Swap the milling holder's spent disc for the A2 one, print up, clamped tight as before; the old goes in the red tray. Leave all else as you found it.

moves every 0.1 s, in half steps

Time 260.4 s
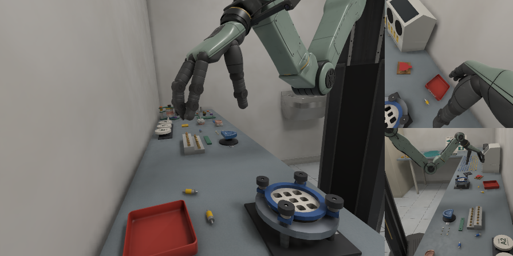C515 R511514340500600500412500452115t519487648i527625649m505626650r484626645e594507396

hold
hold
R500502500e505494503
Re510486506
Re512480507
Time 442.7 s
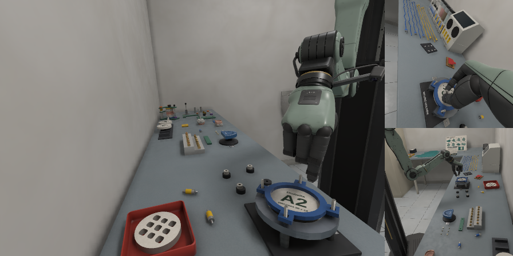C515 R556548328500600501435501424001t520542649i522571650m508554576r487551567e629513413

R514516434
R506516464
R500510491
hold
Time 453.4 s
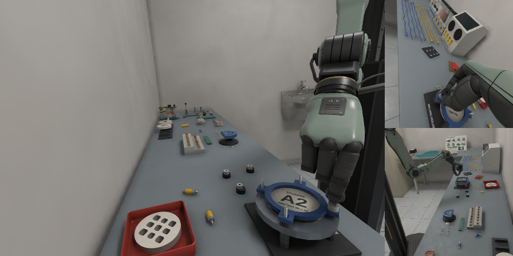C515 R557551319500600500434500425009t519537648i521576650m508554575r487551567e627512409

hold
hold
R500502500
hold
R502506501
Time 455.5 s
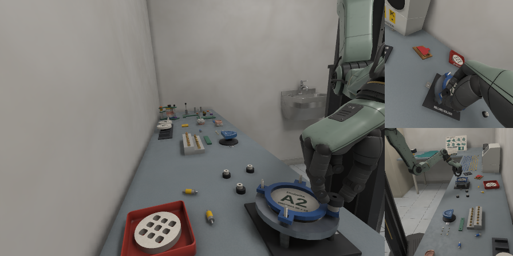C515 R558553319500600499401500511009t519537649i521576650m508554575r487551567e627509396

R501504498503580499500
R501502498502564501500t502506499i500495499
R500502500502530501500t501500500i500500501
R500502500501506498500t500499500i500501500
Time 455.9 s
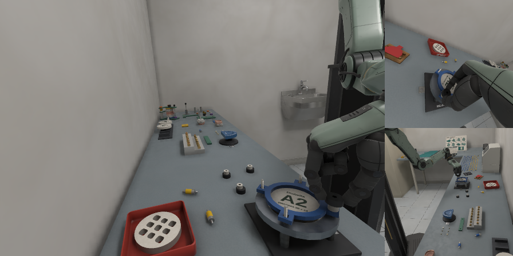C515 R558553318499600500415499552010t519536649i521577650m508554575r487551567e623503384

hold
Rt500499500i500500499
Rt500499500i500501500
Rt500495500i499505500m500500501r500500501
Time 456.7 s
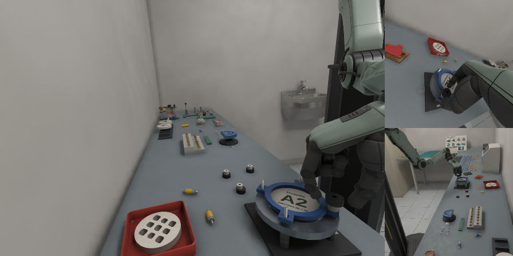C515 R558554318500600500415500552020t519529649i520584650m508553582r487550573e623503384

Ri500499500m500500503r500499506
Rm500500503
Rm500500503
Rr500500501
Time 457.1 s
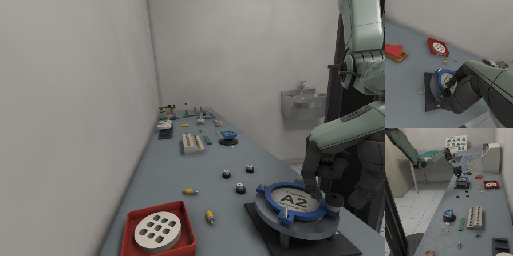C515 R558554318500600500415500552020t519529649i520583650m508553587r487549579e623503384

hold
Rm500500501
R500494500
R500482500
R500472500t500504500i500497500m500500501
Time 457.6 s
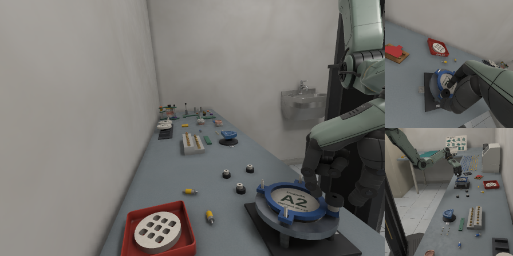C515 R558552318500600500415500552020t519529649i520583650m508553589r487548580e623503384

R500468500t500506500i500495500
R490474517500494500500t500505500
R473488547500484500500t500504499i500496499m500500499r500500499
R459498573500474500500t500501500i500499500m499500500r499500500
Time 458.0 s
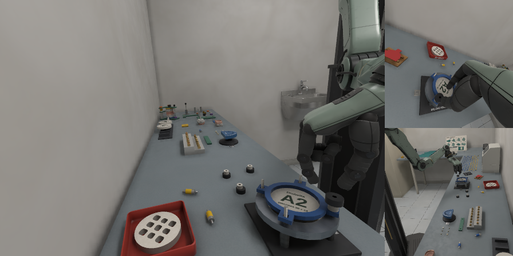C515 R555547323500600500412500547012t520534649i520578650m508553589r487549580e623505388

R450500589500462500500r500500501
R450500593500454500500m500500501r500500501
R452500590499450502500
R453500584499450502500
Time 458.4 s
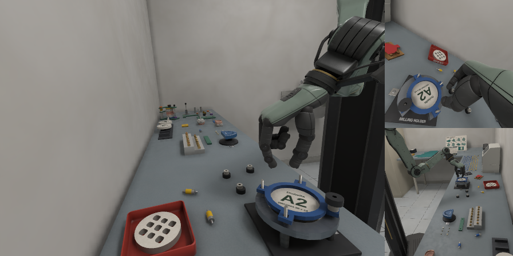C515 R544547343501600499401501515012t520535649i521579650m508552590r487548580e627512407

R456502578501450503500
R458502575501450503500
R460500571500454500500
R461500570500456500500
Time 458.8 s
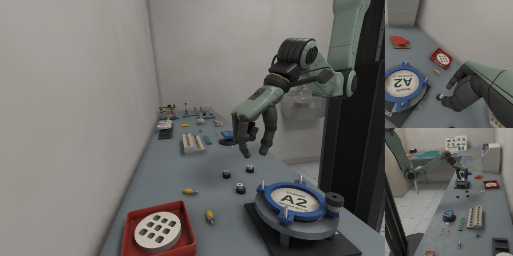C515 R535547360501600499403501478012t520535649i521579650m508552590r487548580e630514418

R462504571501456503500
R462510571501456503500
R461516570500456500500
R462540563500456500500
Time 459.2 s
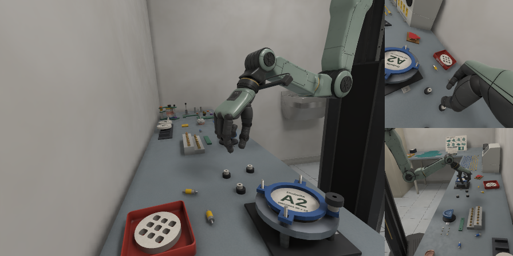C515 R526549375500600499416500446012t520535649i521579650m508552590r487548580e627514422

R470568554502456501500
R479578537502464501500
R490572517500474500500
R497548505500486500500
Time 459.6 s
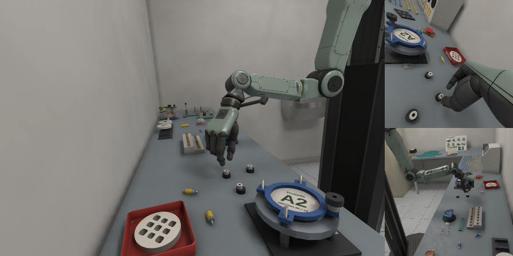C515 R521565384501600500434500425012t520535649i521579650m508552590r487548580e622513424

R502524501
hold
hold
R500500500
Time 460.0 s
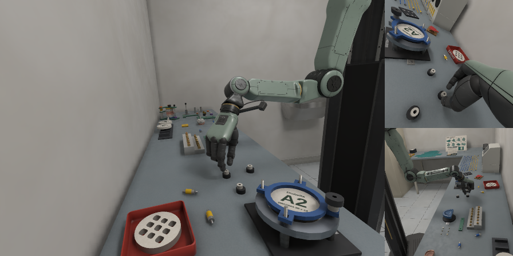C515 R521568384501600500435500424012t520535649i521579650m508552590r487548580e621513424

hold
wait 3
R500506500
R498516499
R498522499
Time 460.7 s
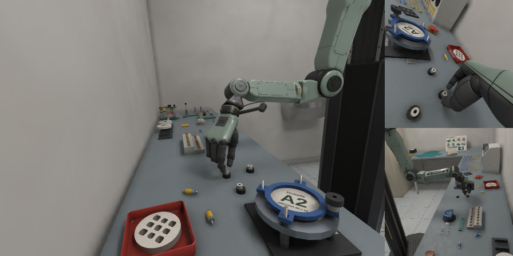C515 R521569384501600500435500424012t520535649i521579650m508552590r487548580e621513424

R500520500
R500512500
hold
hold
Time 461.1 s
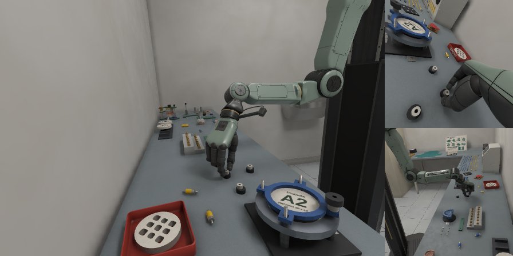C515 R521572384501600500435500424012t520535649i521579650m508552590r487548580e621513424

Rt500502500i500498500
Rt500506500i501495500
hold
Rt500505500i501495500
Rt500505500i500495500
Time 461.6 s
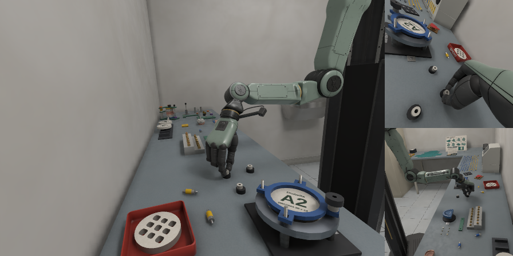C515 R521572384501600500435500424004t520540649i522574650m508553590r487548580e621513424

Rt500505500i500495500
Rt500502499i500498499r500500499
Rt501505498i501495498m500500498r500500498
Rt501509497i501491497m500499496r500500496
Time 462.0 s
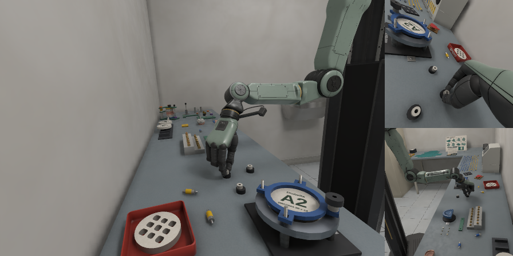C515 R521572384501600500435500424002t519541649i521572650m508553590r487549579e621513424

Rt501510497
Rt501510497i501490497m500500496r500500496
Rm500500496r500500497
Rm500500496r500500497
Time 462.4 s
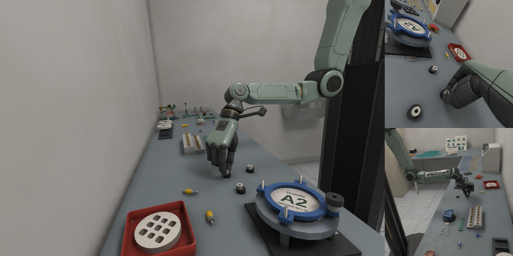C515 R521572384501600500435500424000t519542648i521571650m508552584r487549575e621513424

Rm500500496r500501497
hold
R500498500m500500496r500501497
R500486500
